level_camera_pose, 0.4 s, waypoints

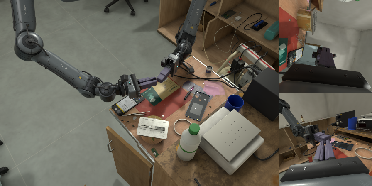R 53 809 667, 96 0 28, 28 1 -96, 8. L 82 799 671, -56 0 -83, 0 -100 0, 0. Camera 1696, -1 80 60, 100 1 0
R513702417596500528528501404008 L521700418444500417500400500000

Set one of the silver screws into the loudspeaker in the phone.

R513703417596500527527501404011 L521700418444501417500400499002
